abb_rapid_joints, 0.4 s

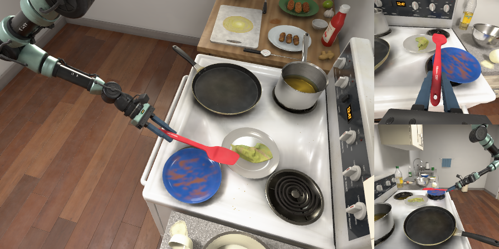R joints -7 -63 -1 124 -76 -14 -96, 259 -24 87, 84 -12 -52, -14 -99 0, 20. Torso joints 841. Camera 435 -445 804, -15 55 -82, 96 27 0
MoveAbsJ [-7.3,-62.9,-1.1,124.0,-76.3,-14.3,-96.4], vmax, fine, tool0;
g_MoveTo 19.6;
Set_torso [840.6];

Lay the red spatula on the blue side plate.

MoveAbsJ [-3.9,-61.8,5.3,117.7,-94.7,-11.0,-72.5], vmax, fine, tool0;
g_MoveTo 0.2;
